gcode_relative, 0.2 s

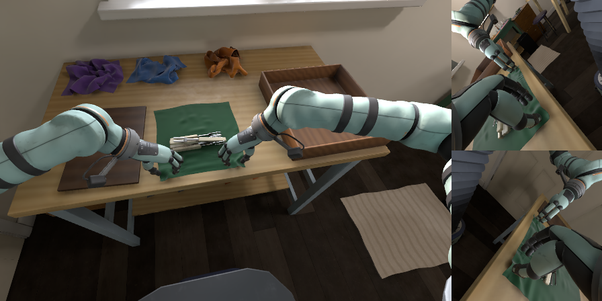R 450 -110 32, 0 3 -100, 4 100 3, 26, tips 13 20 105, 17 59 105, 4 59 105. L 449 68 32, 0 -3 -100, -4 100 -3, 26, tips 13 -20 104, 18 -59 105, 4 -59 105. Base. Camera 202 -16 488, 52 -14 -84, -18 -98 5

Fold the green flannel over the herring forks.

T1 G91 G1 X-0.2 Y-0.8 Z-4.5 A0.0 B0.0 C0.0 S26.0
T2 G91 G1 X-1.2 Y-0.8 Z-4.2 A0.0 B0.0 C0.0 S26.4
